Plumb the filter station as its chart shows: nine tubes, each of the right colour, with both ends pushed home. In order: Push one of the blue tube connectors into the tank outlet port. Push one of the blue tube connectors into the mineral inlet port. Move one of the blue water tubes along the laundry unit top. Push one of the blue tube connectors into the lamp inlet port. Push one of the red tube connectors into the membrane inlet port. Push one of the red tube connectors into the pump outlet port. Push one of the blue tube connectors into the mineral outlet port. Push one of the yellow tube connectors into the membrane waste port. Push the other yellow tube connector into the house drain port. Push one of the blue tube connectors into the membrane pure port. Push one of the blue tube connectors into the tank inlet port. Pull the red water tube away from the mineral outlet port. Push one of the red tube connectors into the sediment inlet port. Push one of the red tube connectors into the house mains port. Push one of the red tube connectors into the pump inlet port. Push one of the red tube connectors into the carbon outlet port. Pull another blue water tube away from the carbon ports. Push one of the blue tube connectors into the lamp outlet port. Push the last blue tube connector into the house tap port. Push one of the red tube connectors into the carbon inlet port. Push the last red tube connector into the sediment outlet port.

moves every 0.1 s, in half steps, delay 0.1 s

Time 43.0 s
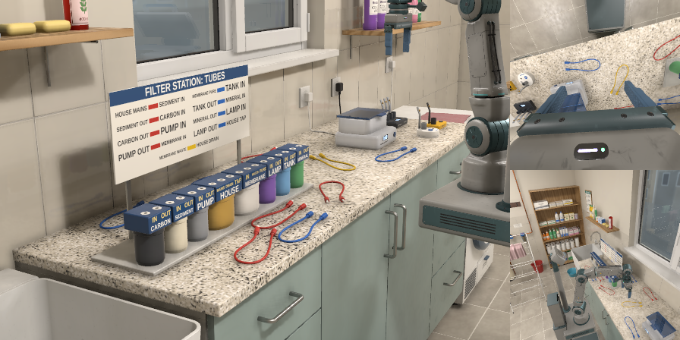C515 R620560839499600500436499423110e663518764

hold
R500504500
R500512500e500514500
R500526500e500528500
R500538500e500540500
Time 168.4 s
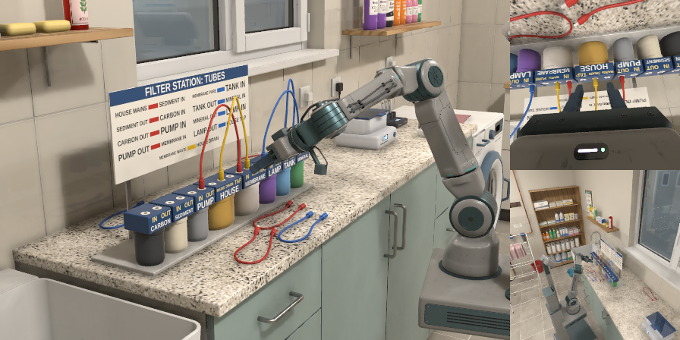C515 R500610661430558541448498415044e606563695

hold
R501502502502500499500
R504506507504498495500
R505510513510498490500
R507516521516498484500e496500493
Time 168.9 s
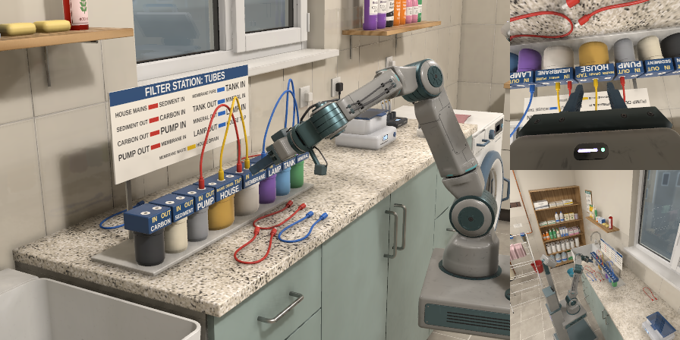C515 R500610661431559542448500415044e606563695

R510522526520496478500e498500488
R514524533524496473500e498500488
R519526538527494467500e493502488
R522528540529492458500e492502486
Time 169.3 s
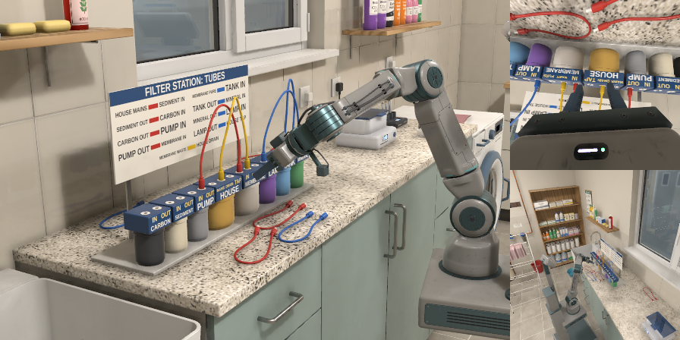C515 R503615667439562549452519415044e605563693

R529528543531490453500e493502483
R534528545531490448500e495502482
R539526545531488444500e494504481
R542522543528486439500e494504481
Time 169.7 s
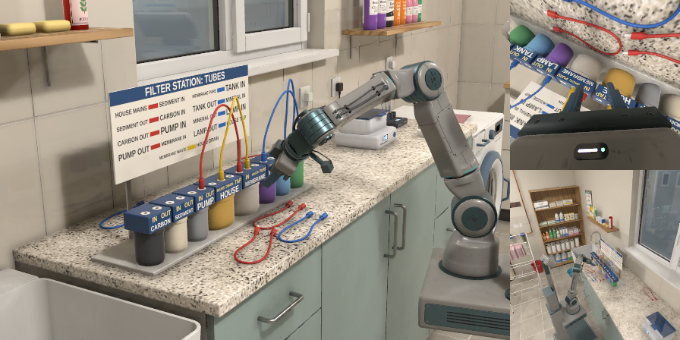C515 R508621675457568559470551420044e604563690

R546520541523484434500e495502482
R549516539518482433500e496502481
R552512535513482433500e498502480
R553506530509482433500e498502480
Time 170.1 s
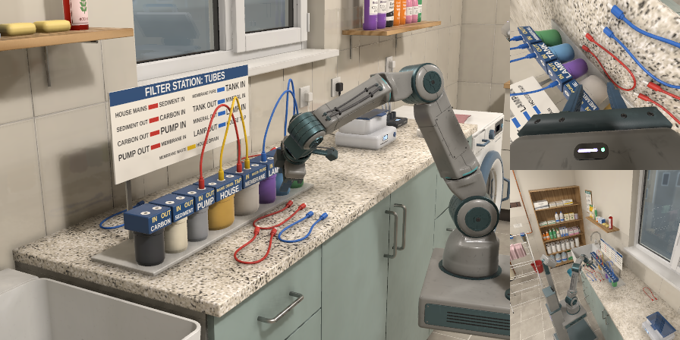C515 R518625684482572567508569429044e604563686

R554504523503482432500e496500481
R552500519500482434500e496502481
R549498514495482438500e499502482
R546494509491482443500e502502483
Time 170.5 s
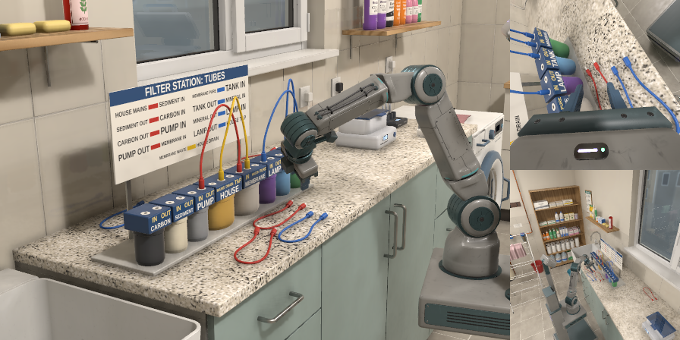C515 R529626689508572569549557435044e603564682

R542492506487484448500e503500485
R539492504485484453500e502500487
R533492502484486459500e501500490
R530490500485488465500e501500490
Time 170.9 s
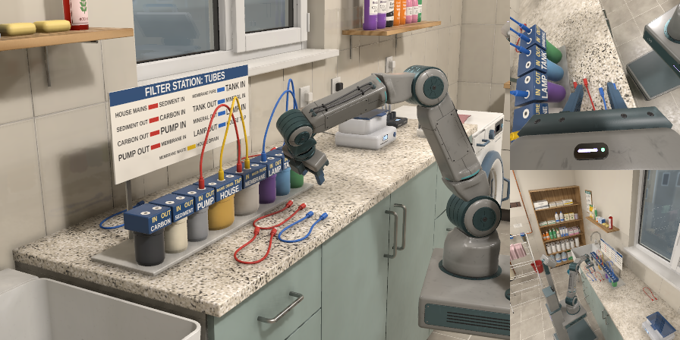C515 R538625691527572565574527439044e604564679

R522492499486490471500e501500490
R518494499490492478500e501500493
R513494499494496485500e500500496
R509496500495498491500
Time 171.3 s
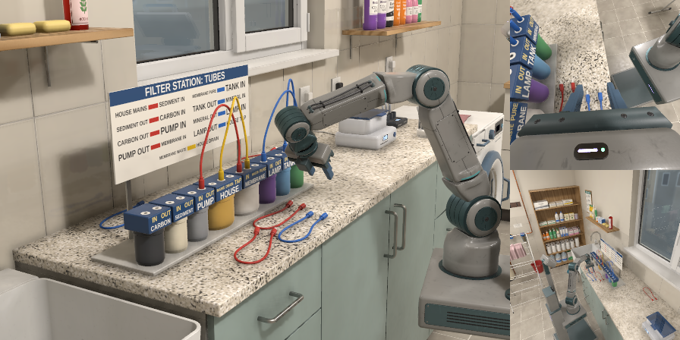C515 R543623690537571560583504444044e605564677

hold
hold
hold
R500532500
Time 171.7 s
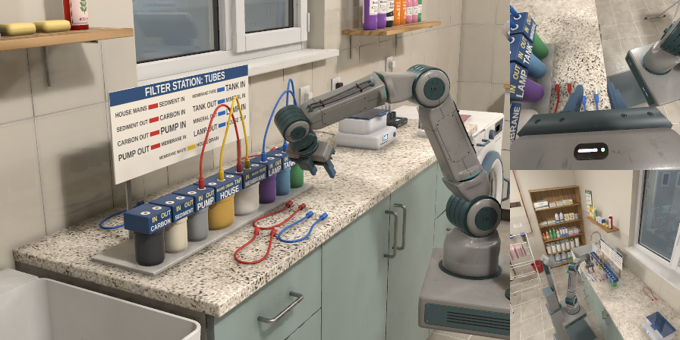C515 R544622690539571559583500445044e605563677

R498564501
R498580501
R500576500
R502564499500498500500
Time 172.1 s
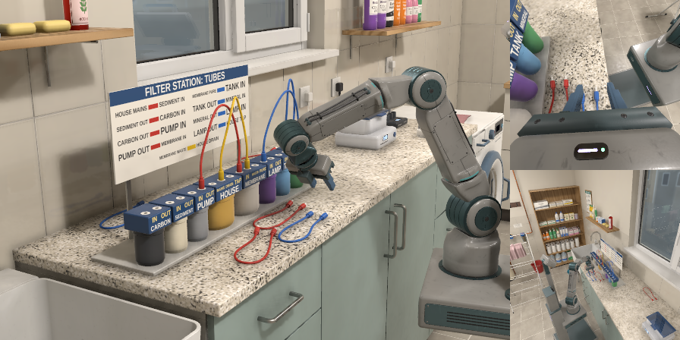C515 R544631690539571559583500445044e602565676

R500548500
R500528500
hold
hold
